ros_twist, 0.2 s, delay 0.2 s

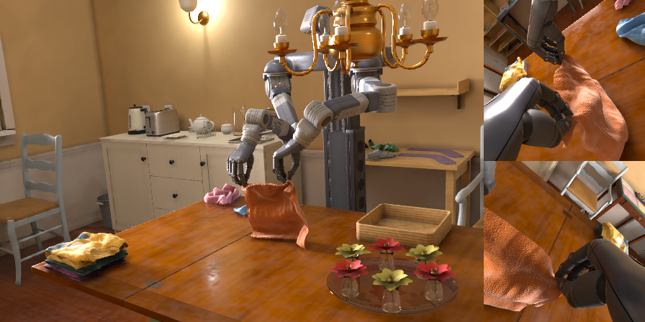R 630 12 960, 0 0 -100, 100 0 0, 0, tips 16 49 120, 23 59 126, 4 55 124, -13 52 122, -28 53 109. L 627 194 989, 0 0 -100, -21 98 0, 0, tips 15 -49 121, 22 -60 126, 5 -57 125, -13 -52 122, -28 -54 109. Base. Camera 1897 1068 1362, -75 -63 -19, -63 77 -7

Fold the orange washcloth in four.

right_twist: {linear: {x: -0.105, y: 0.002, z: -0.069}, angular: {x: 0.00, y: 0.00, z: 0.00}}
right_gripper: {position: 0.000}
right_thumb: {thumb_x: 0.000, thumb_y: 0.000, thumb_z: 0.000}
right_index: {index_x: 0.000, index_y: 0.000, index_z: 0.000}
right_middle: {middle_x: 0.000, middle_y: 0.000, middle_z: 0.000}
right_ring: {ring_x: 0.000, ring_y: 0.000, ring_z: 0.000}
right_little: {little_x: 0.000, little_y: 0.000, little_z: 0.000}
left_twist: {linear: {x: -0.114, y: 0.000, z: -0.075}, angular: {x: 0.00, y: 0.00, z: 0.00}}
left_gripper: {position: 0.000}
left_thumb: {thumb_x: 0.000, thumb_y: 0.000, thumb_z: 0.000}
left_index: {index_x: 0.000, index_y: 0.000, index_z: 0.000}
left_middle: {middle_x: 0.000, middle_y: 0.000, middle_z: 0.000}
left_ring: {ring_x: 0.000, ring_y: 0.000, ring_z: 0.000}
left_little: {little_x: 0.000, little_y: 0.000, little_z: 0.000}
cmd_vel: {linear: {x: 0.000, y: 0.000}, angular: {z: 0.00}}
